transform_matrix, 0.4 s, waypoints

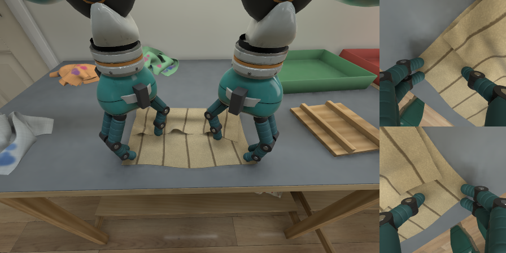R 384 -87 27, -1 -2 -100, -61 -79 2, 53, tips 0 -36 145, 12 34 147, -12 34 147. L 393 92 25, -2 2 -100, 73 -68 -2, 55, tips 0 37 145, 12 -35 147, -12 -35 146. Base. Head 0 45. Camera 190 0 265, 71 0 -71, 0 -100 0
right matrix: 0.793 -0.609 -0.012 0.384 -0.609 -0.793 -0.017 -0.087 0.000 0.021 -1.000 0.027; gripper: 0.053; thumb: 0.000 -0.036 0.145; index: 0.012 0.034 0.147; middle: -0.012 0.034 0.147
left matrix: 0.681 0.732 -0.017 0.393 0.732 -0.681 0.015 0.092 0.000 -0.022 -1.000 0.025; gripper: 0.055; thumb: 0.000 0.037 0.145; index: 0.012 -0.035 0.147; middle: -0.012 -0.035 0.146
base: 0.000 0.000 0.000
head: -0.002 0.785

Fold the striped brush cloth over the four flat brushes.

right matrix: 0.792 -0.611 -0.003 0.386 -0.611 -0.792 -0.007 -0.086 0.002 0.008 -1.000 0.018; gripper: 0.054; index: 0.012 0.035 0.147; middle: -0.012 0.035 0.147
left matrix: 0.680 0.733 -0.007 0.393 0.733 -0.680 0.006 0.092 0.000 -0.009 -1.000 0.018; index: 0.012 -0.036 0.147; middle: -0.012 -0.036 0.146
head: -0.005 0.784
